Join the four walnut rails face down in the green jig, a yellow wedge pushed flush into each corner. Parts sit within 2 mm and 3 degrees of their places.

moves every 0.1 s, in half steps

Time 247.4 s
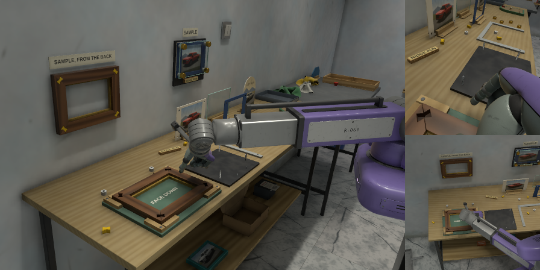C522 R496629500459588522556506583027t515516622i515579623m506536585r491531578l482532569e529582470

R501474605502484499500i500493500
R499482612502484499500i500499500
R499488612500484500500t500502500i500499500
R500494614503484501500i500498500
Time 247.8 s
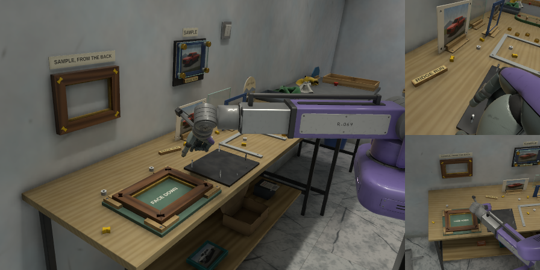C522 R496625523457589517546505589021t515519622i515575623m506536587r491531578l482532570e533579488

R500498614503484501500t500499500i500496500
R501502611503484501500t500505499i500492499m500500498r500500498l501500500
R501504611502484499500t500503500i500499500m499500500r500500499l500500501
R500506614502482499500i500502500m500500501
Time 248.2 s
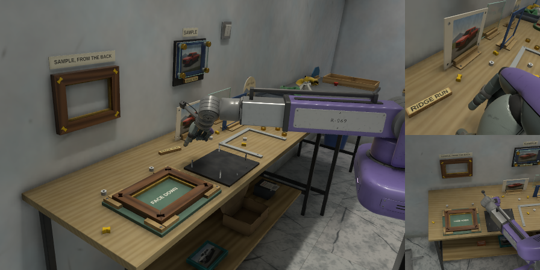C522 R496625543456589513536504593016t515522622i515568623m506536586r491531578l482532570e536580508

R499510612500484500500m500500501
R499514612501484502500
R500518603503486501500
R500522590503486501500i500501500
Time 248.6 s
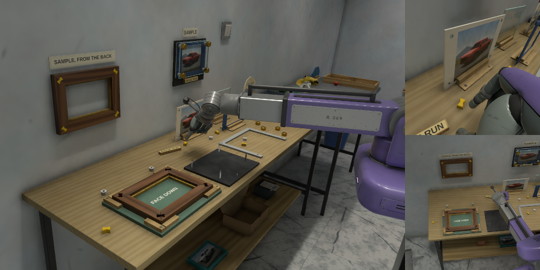C522 R495628567455589508524504597016t515523622i515572623m506536587r491531578l482532570e538582528

R500526570500490500500
R502528549500494500500
R502524530
R502520514503498501500
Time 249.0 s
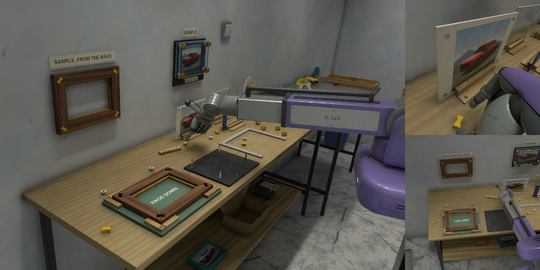C522 R495633578455589505519504598017t515523622i515573623m506536587r491531578l482532570e539587538

R501512506
hold
R502500499
hold
